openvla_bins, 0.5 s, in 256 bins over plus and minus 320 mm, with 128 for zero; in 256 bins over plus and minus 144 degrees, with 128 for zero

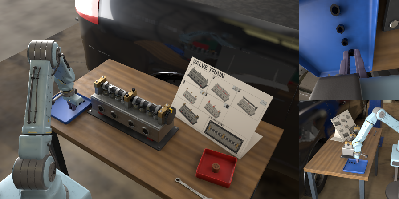R -395 37 1520, 1 77 64, 82 36 -45, 12. Base. Camera 1030, 0 -77 -64

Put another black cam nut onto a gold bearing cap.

136 97 104 128 99 104 0 128 128 128
